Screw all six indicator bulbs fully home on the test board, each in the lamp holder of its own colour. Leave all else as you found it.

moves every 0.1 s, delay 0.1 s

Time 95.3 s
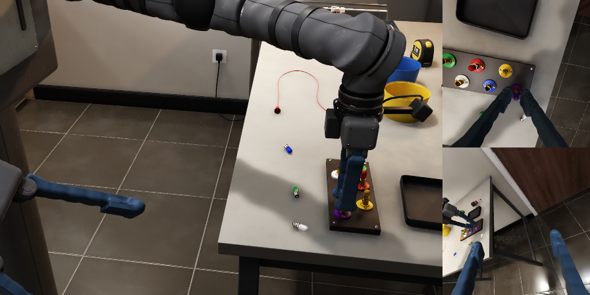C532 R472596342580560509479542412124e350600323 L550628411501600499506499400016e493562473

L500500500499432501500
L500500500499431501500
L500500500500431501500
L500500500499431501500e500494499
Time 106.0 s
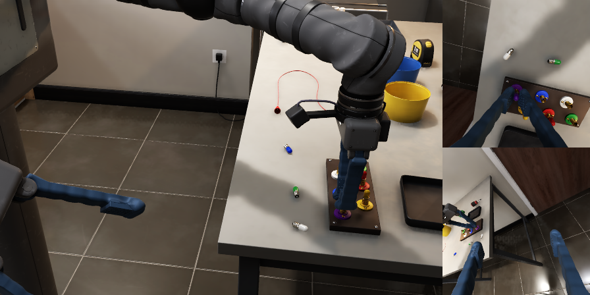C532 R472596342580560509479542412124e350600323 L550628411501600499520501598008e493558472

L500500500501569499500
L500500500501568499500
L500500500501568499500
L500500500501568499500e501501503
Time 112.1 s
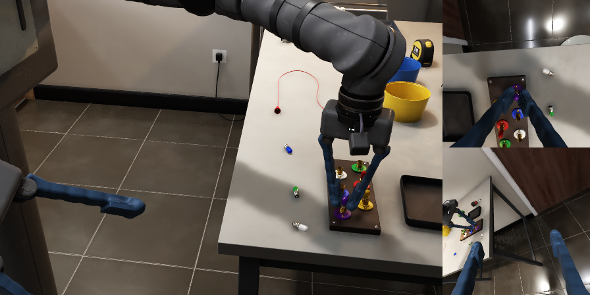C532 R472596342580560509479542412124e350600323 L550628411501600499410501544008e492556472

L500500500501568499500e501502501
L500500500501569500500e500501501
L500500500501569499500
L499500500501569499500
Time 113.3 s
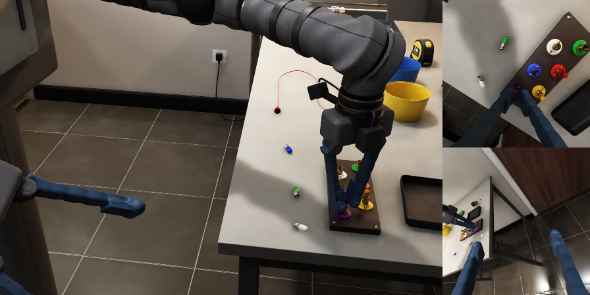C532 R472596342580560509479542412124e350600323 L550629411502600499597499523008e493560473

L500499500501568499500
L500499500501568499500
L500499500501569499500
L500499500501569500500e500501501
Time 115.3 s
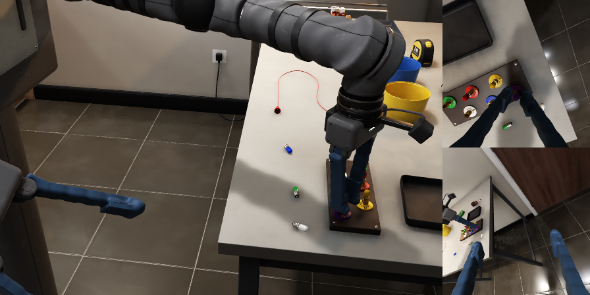C532 R472596342580560509479542412124e350600323 L550629411501600499438500422016e492564472

L500499500499431500500
L500500500499432500500e501496502
L500500500499432501500e501495501
L500500500499431501500e500494500
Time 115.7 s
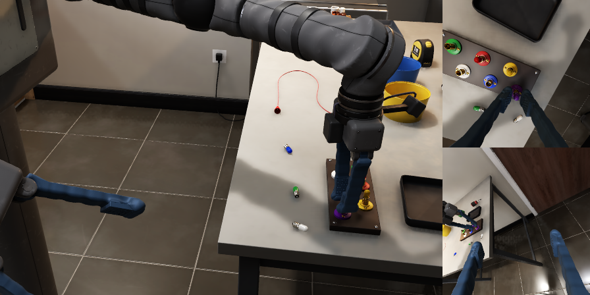C532 R472596342580560509479542412124e350600323 L550629411502600499516499401016e492563473

L500500500499431501500
L500500500499431501500
L500500500499432501500
L500500501499431501500
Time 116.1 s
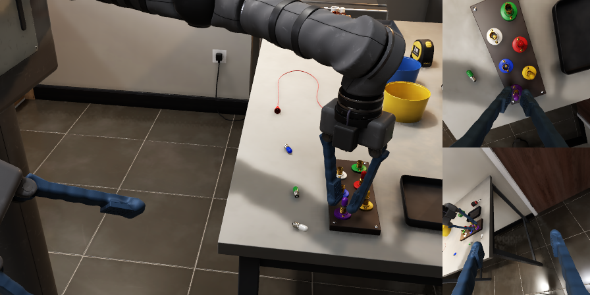C532 R472596342580560509479542412124e350600323 L550629411501600499589498454016e493562473

L500500501499431501500
L500500501499431501500e500494500
L500500500499432501500
L500499500499432501500
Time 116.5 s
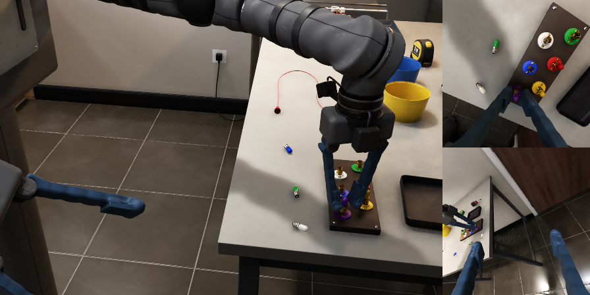C532 R472596342580560509479542412124e350600323 L550629411501600499597499525016e493561473

L499500500499431501500
L500500500499431501500
L500500500499431501500
L500500500499432501500
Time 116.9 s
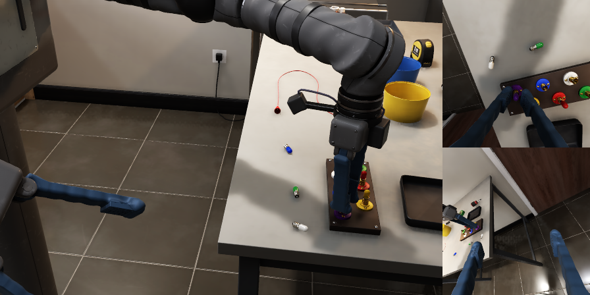C532 R472596342580560509479542412124e350600323 L550629411501600499546500589016e493559473

L500500500499432501500e500494499
L500500500499431501500e500493499
L500500500499431501500e500493499
L500500500499431501500
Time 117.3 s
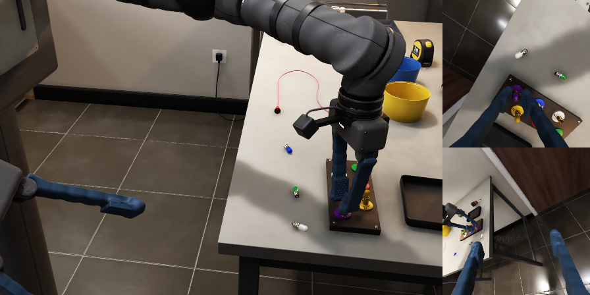C532 R472596342580560509479542412124e350600323 L550629411501600499456502590016e493557472

L500500500499435501500
L500500499499455500500
L500500500500477500500
hold
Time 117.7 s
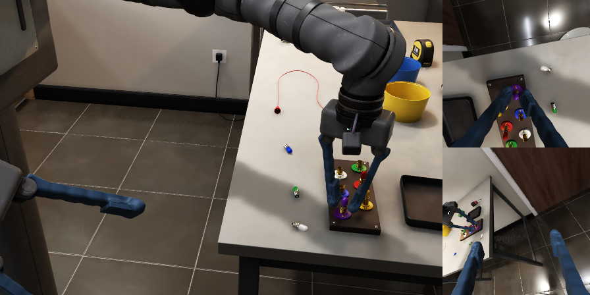C532 R472596342580560509479542412124e350599323 L550629411501600499410502545016e492557472

L500499500500499500484
hold
hold
L500500500
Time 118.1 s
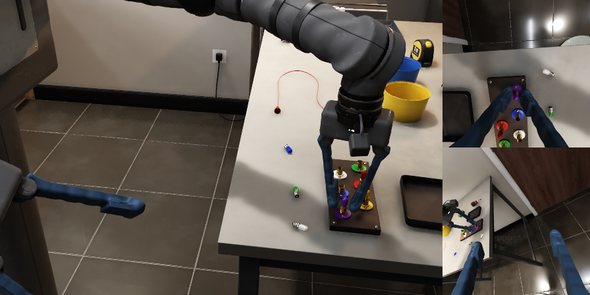C532 R472596342580560509479542412124e350600323 L550628411501600499408502539016e493556472

hold
hold
hold
hold
L500500500501523500500
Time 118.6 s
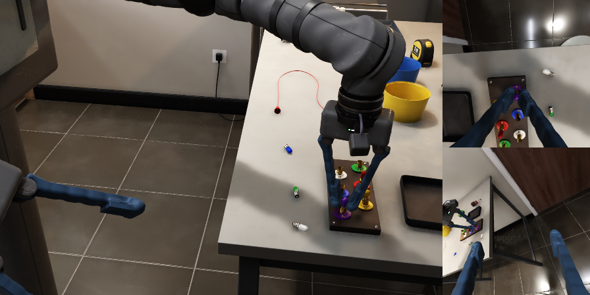C532 R472596342580560509479542412124e350600323 L550629411501600499408502539008e493556472

L500500500501546500500
L500500500501564499500
L500500500501567499500e502501504
L500500500501568499500e501501503
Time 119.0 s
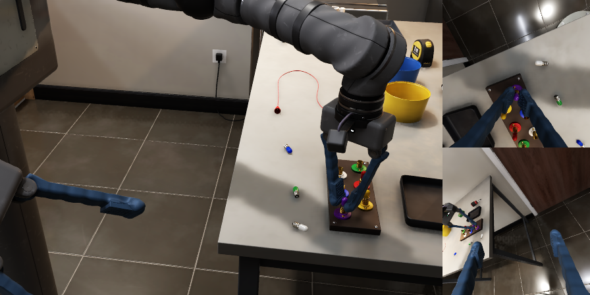C532 R472596342580560509479542412124e350600323 L550629411501600499441502581008e493558472

L500500500501568500500e500502500
L500500500501569500500e500504500
L500500500501569499500e500504501
L500500500501569499500e500504501
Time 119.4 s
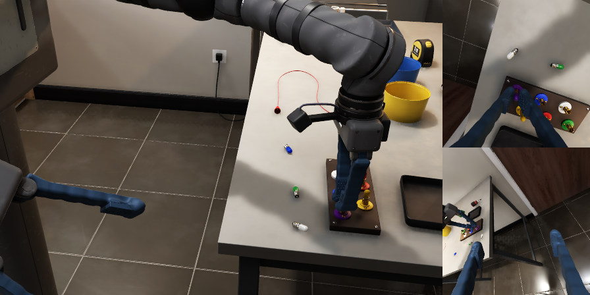C532 R472596342580560509479542412124e350600323 L550629411501600499519501598008e493559472

L500500500501569499500e500504501
L500500500501568499500e500504500
L500500500501568499500e500503500
L500500500501568499500
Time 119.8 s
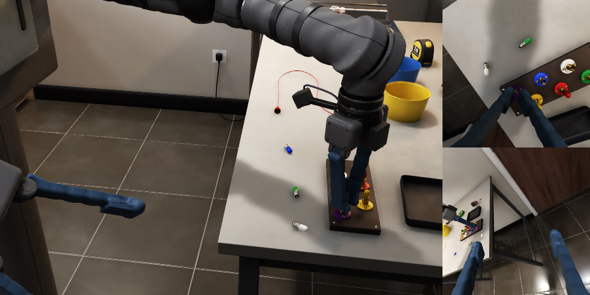C532 R472596342580560509479542412124e350600323 L550629411501600499580500560008e493560473

L500500500501569499500
L500500500501569499500
L500500500501569499500
L500500500501569499500
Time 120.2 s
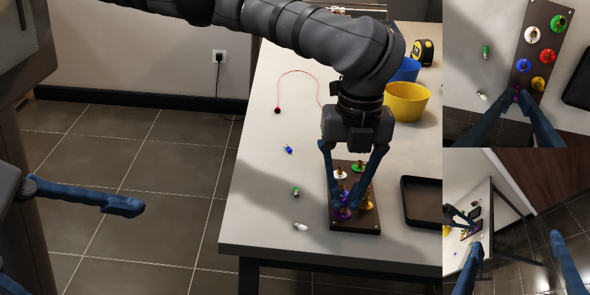C532 R472596342580560509479542412124e350600323 L550629411501600499596499471008e492562472

L500500500501569499500
L500500500501569499500e500501501
L500500500501568499500e500500501
L500500500501568499500e501500501
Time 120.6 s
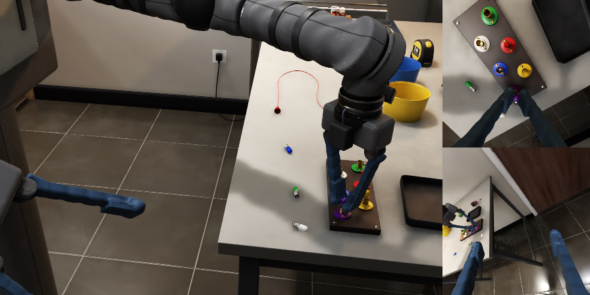C532 R472596342580560509479542412124e350600323 L550629411501600499552499415008e492563472

L500500500501569500500
L500500500501569500500
L499500500501569499500
L500500500500569499500
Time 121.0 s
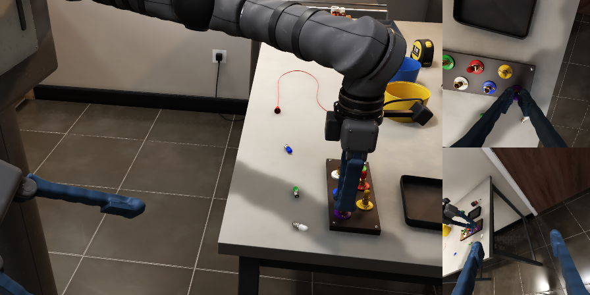C532 R472596342580560509479542412124e350599323 L550629411501600499473500404009e492563471

L500500500500566499511
L500500500500546500500
L500500500500524500500
hold
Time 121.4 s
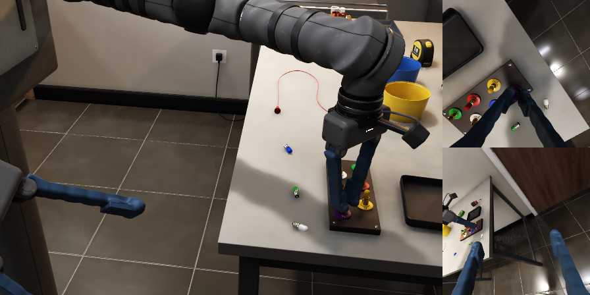C532 R472596342580560509479542412124e350600323 L550629411501600499412501452014e492565472

hold
hold
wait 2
L498492501500494500504
L497485503500486500500e506492512
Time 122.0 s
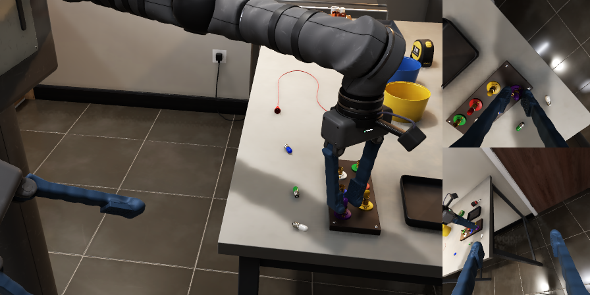C532 R472596342580560509479542412124e350600323 L550628411501600499412500453020e492565473

L495481506498472500500e512492526
L493484509496461501500e515495536
L490489511492450503500e516499547
L488493512490444504500
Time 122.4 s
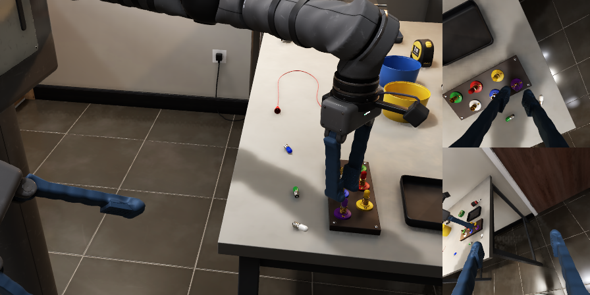C532 R472596342580560509479542412124e350600323 L548622413502600495438497422024e497563484

L487496512488441506500
L487498512487441508500
L487501512486441511500
L488502512486441513500e504502549
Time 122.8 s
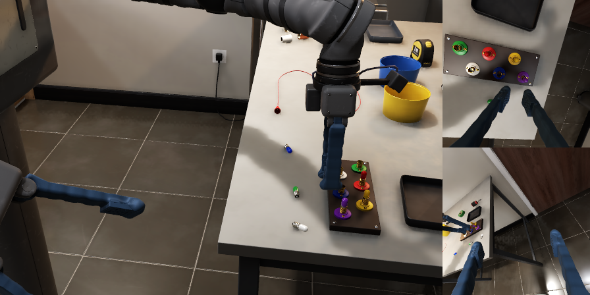C532 R472596342580560509479542412124e350600323 L544621417503599483496484401024e501564498

L488504512486442515500
L488504512485442517500
L487506512485443519500
L487507512485444521500
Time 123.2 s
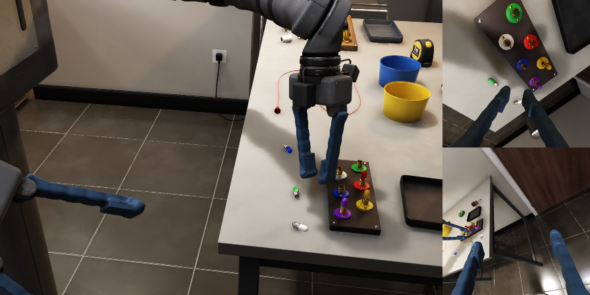C532 R472596342580560509479542412124e350600323 L540623421503595468563474427024e502565515

L487509512485448523500
L488511512485452523500
L490513511487461520500
L492515508491471516500
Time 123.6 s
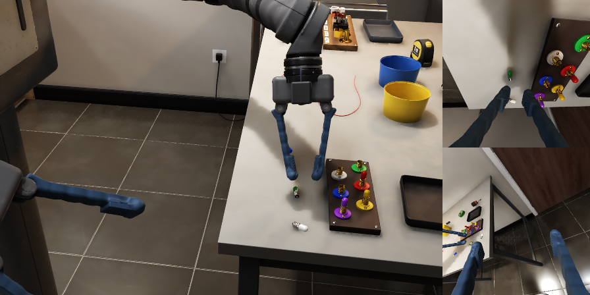C532 R472596342580560509479542412124e350600323 L535627426503588452599491489024e500570534

L495511505495483510500
hold
L499501500
hold
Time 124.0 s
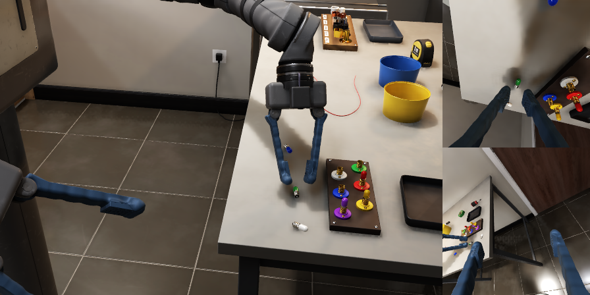C532 R472596342580560509479542412124e350600323 L534629427503586449600500505024e499572537

hold
L500507500499502500500e500501500
L500513500499504500500e499505499
L500516501
L500514500
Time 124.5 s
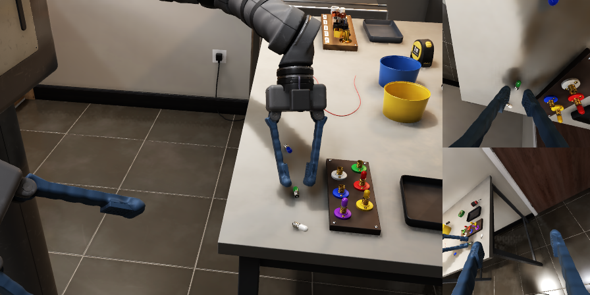C532 R472596342580560509479542412124e350600323 L534631427502586449600500503024e499573537

L500509500500501500500
L500506500
hold
hold
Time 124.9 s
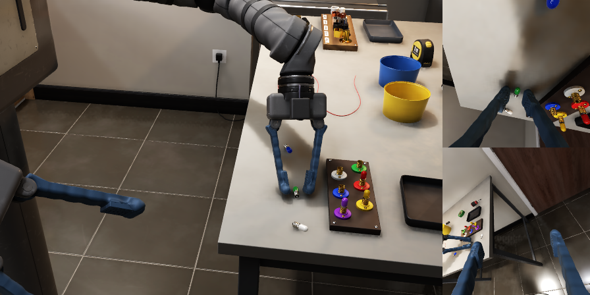C532 R472596342580560509479542412124e350599323 L534635427500585448600500500024e498575537

L500503500500500500490
L500503500500500500490
L500503500500500500490
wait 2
L500502500500500500493
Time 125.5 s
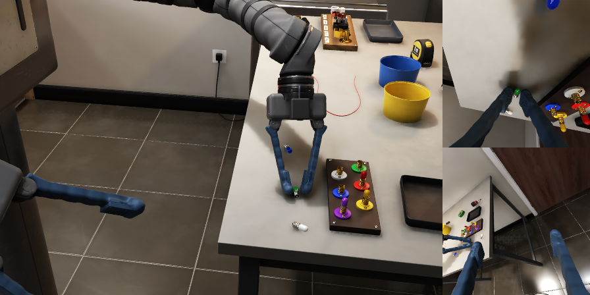C532 R472596342580560509479542412124e350600323 L534635427500585448600500500014e498575537

L500502500501500500493
hold
hold
hold
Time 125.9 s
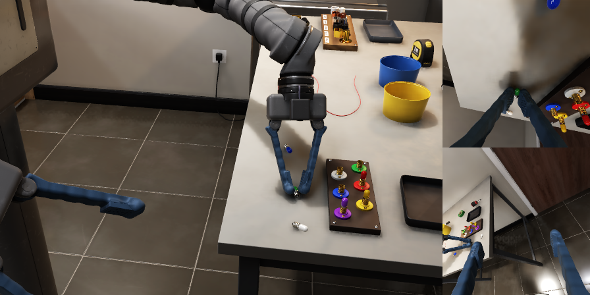C532 R472596342580560509479542412124e350600323 L534635427500586449600500500008e498575536

L503493502
L507486504499497502500
L513479507497486508500
L518479510495474516500
L521482511492463523500
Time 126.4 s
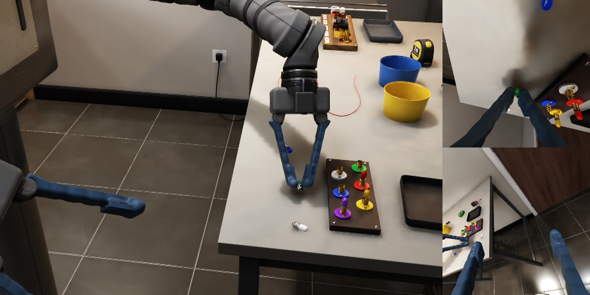C532 R472596342580560509479542412124e350600323 L536631429500585448600503505008e498573537

L521485512491456528500
L520489511490454531500
L519491511489454533500
L518493510489455534500
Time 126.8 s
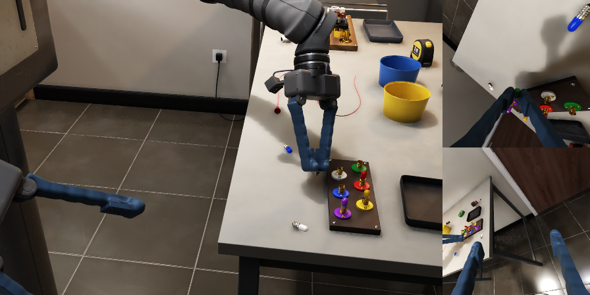C532 R472596342580560509479542412124e350600323 L544625433502580440575539554008e497570543

L517494510489455535500e497494511
L518494509489456537500
L517495509488458538500
L517496510488459539500
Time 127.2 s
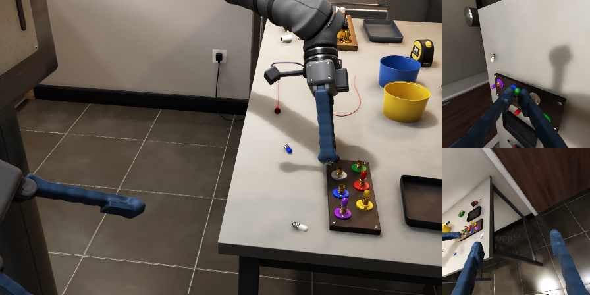C532 R472596342580560509479542412124e350600323 L549623436503574433523565572008e496569546

L516496510488460539500
L517497509488461540500
L517498509487462541500
L517499509487463543500
